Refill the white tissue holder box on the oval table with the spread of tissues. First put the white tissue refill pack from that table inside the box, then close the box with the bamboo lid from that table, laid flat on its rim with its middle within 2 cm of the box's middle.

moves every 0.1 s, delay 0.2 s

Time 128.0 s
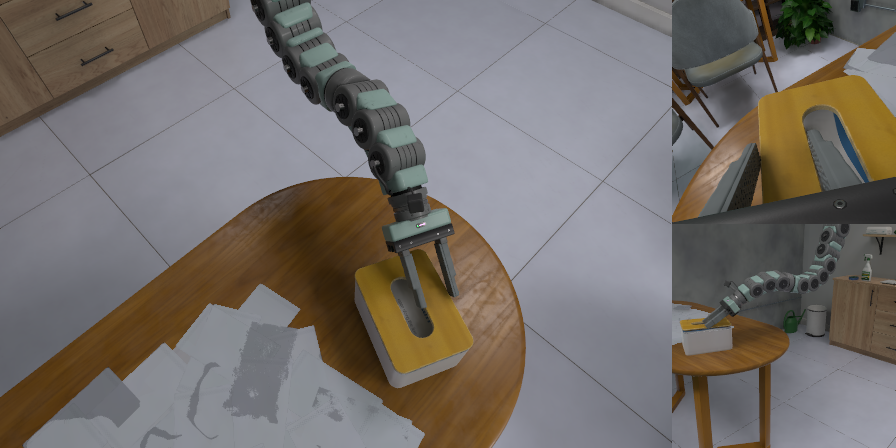C557 R546695334528556422406500466051e496659439

hold
R499502500
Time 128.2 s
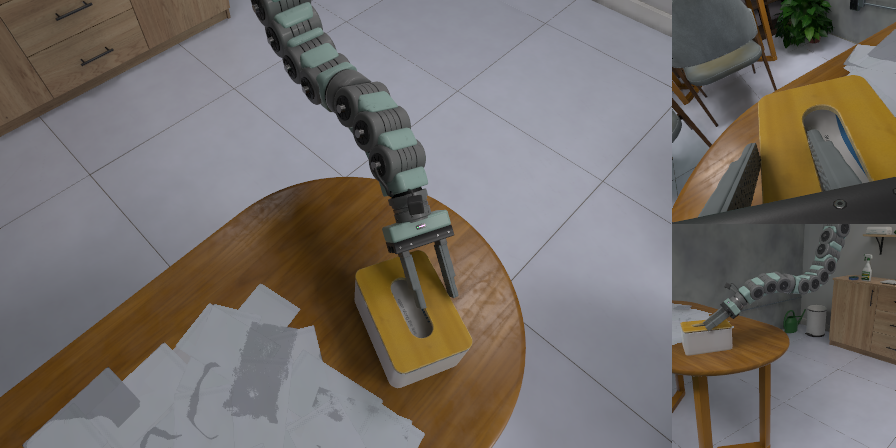C557 R546697334528556422406500466051e496660439

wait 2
R499500500500501501500
R499499500
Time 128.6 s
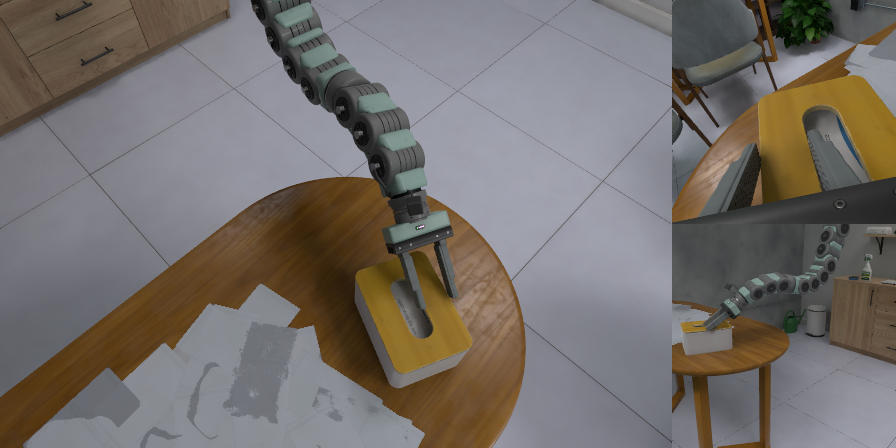C557 R546697334528556422406501466051e496660439

R499499500500501501500
hold
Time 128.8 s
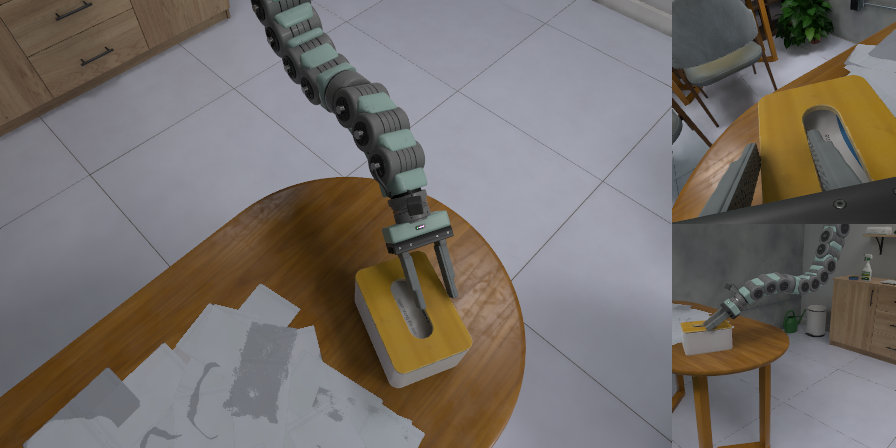C557 R546697334528556422406500467051e497660439

R499500500
R499502500
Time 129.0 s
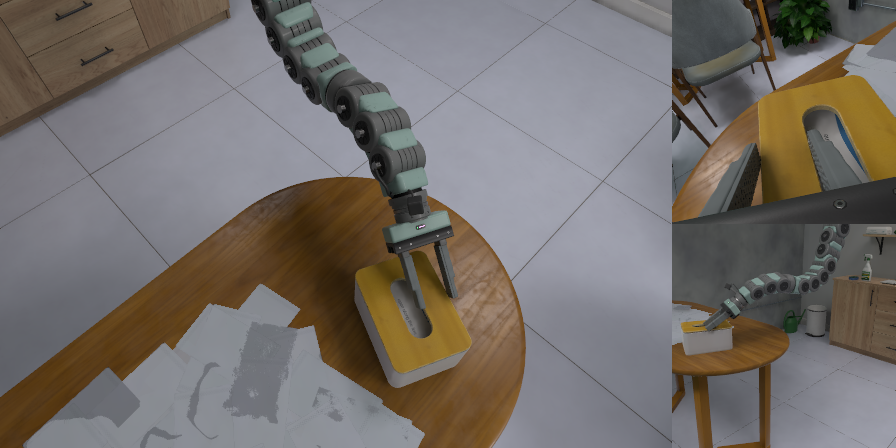C557 R546697334527556422406500467051e497660439

hold
hold
